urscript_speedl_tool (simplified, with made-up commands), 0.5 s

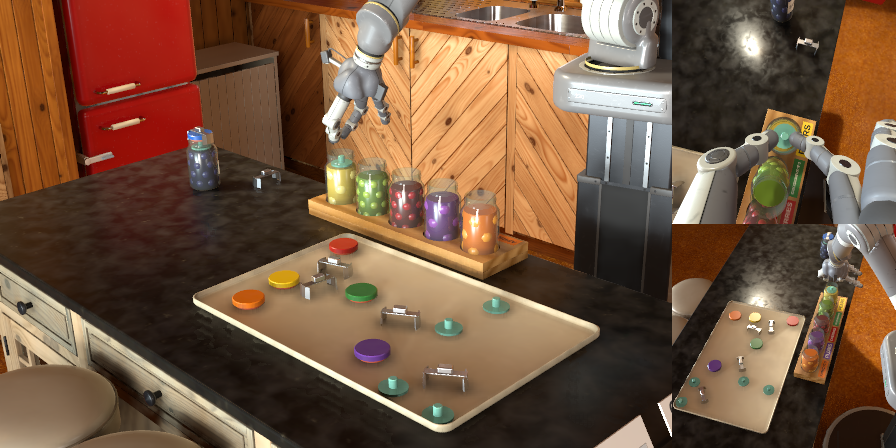R -19 628 2039, -34 91 25, 59 0 81, 13, tips 0 -19 175, 30 119 162, 0 17 178, -30 124 157. Base. Camera 816, -2 38 92, 100 5 0

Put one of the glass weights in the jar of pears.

speedl(in_tool([-0.024, 0.008, 0.048, 0.00, 0.00, 0.00]), a=5)
rq_move(255)
set_thumb([0.000, 0.006, 0.002])
set_index([0.000, 0.000, 0.000])
set_middle([0.000, -0.010, 0.000])
set_ring([0.000, 0.000, 0.000])
set_base([0.000, 0.000, 0.000])
